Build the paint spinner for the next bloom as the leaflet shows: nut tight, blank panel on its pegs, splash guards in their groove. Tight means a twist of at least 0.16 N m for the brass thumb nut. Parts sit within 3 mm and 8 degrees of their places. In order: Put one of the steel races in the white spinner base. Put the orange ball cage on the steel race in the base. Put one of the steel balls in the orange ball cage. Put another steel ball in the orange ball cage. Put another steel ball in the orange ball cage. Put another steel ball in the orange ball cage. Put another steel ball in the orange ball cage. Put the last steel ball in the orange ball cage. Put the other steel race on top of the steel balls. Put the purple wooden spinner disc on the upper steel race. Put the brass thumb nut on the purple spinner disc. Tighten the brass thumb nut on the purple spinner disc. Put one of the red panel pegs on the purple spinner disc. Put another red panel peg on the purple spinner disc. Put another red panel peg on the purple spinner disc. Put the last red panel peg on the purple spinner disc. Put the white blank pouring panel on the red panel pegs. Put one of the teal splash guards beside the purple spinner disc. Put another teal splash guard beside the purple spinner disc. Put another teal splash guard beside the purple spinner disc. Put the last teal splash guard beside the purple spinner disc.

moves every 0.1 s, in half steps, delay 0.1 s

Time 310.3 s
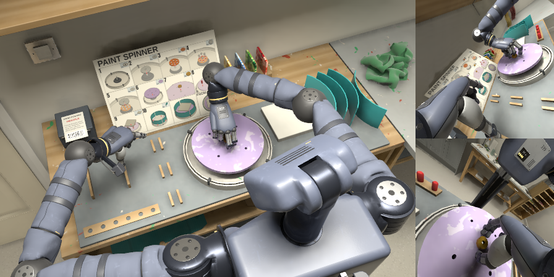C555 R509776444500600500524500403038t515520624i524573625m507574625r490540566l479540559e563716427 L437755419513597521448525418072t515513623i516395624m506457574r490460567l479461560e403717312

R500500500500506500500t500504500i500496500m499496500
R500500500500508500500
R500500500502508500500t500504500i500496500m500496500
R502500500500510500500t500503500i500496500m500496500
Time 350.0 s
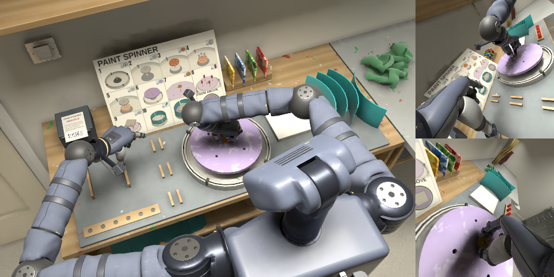C555 R507776444500600500593500536020t511529624i525562625m506566625r490540562l479539556e560711426 L437755419513597521448525418072t515513623i516395624m506457574r490460567l479461560e403718312

Rt510524492r500500497l500500498
hold
R501500496500506500500t510523492i497488496r500501497l500500498
R501500496500514500500
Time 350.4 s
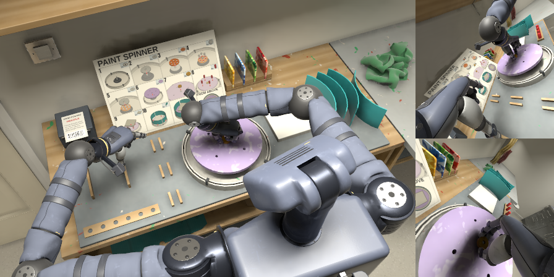C555 R507776444500600500594500535020t512530624i525563626m505566625r490540559l479540553e560711426 L437755419513597521448525418072t515513623i516395624m506457574r490460567l479461560e403718312

R501500496500516500500
R501500496500516500500r499501499l500501499
hold
Rt511523492r499501499
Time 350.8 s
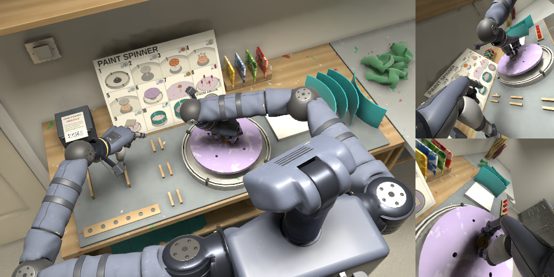C555 R507776444500600501597500525019t512530624i525563625m505566625r490541557l479540552e559712425 L437755419513597521448525418072t515513623i516395624m506457574r490460567l479461560e403718312

hold
hold
R500498498500500500500
Rt512523492i496487496r500501499l500501500
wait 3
R500500498
hold
hold
Rt508517495i497491497m501491497
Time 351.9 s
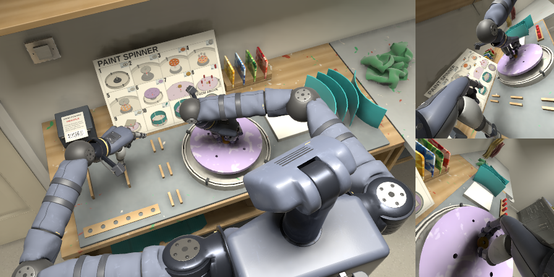C555 R507776444500600501597499524021t513529624i525563626m505567625r490543556l478542551e558713425 L437755419513597521448525418072t515513623i516395624m506457574r490460567l479461560e403718312

Rt502505499i499497499m500497499
Rt500499500i500501500m500501500
Rt500498500i500502500m499502500
Rt501497500i500504500m500503500
Rt501496500i500505500m500504500r500500501
Rt501493500i500510499m501507500r500497503l500500503
Rt501494500i498509499m501504500r500498506l501498505
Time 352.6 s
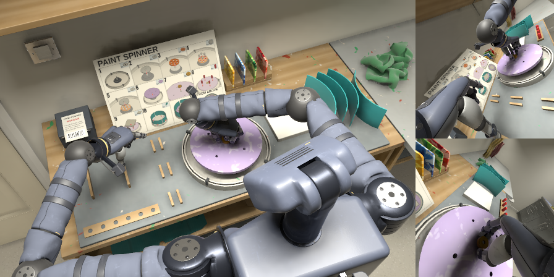C555 R507776444500600501597499524027t513526624i526567626m505570625r490543556l478542551e558713425 L437755419513597521448525418072t515513623i516395624m506457574r490460567l479461560e403718312

Ri498505500r500499504l501497506
Ri499500500r500500503l501498504
Rr500500502l500500502
Rr500500502l500500502
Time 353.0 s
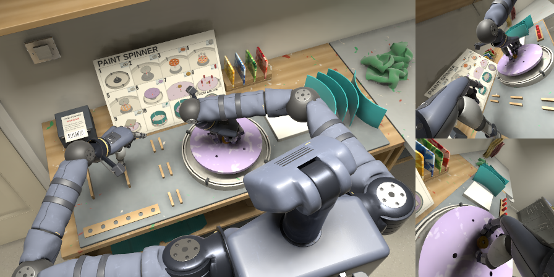C555 R507776444500600501597500524039t514520624i524574625m506574625r490540562l478540557e558713425 L437755419513597521448525418072t515513623i516395624m506457574r490460567l479461560e403718312

Rr500500502
Rr500500502
Rr500500502l501500501
R500496500t501504500i500496500m501496500r500500502
R502484499i499498500m501498500
R503472497498500500500t501512498i499495499m500494498r500500499l500500498
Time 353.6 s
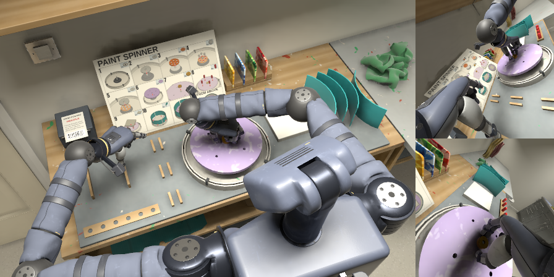C555 R507776444500600501597500524035t515522624i524572625m506572625r490540565l479539559e558712425 L437755419513597521448525418072t515513623i516395624m506457574r490460567l479461560e403718312

R502456499t500501500i500499500m500499500r500500501l500499500e502468500
R504448499500498500500t501509498i500495499m500494498r500500499l500500499e506446499
R515456497500488500500t500496501i500500501m500500501r500500501l500500501e518446504
R528474494500478500500t500505500i500498500m500497500r500500499l500501500e533448508
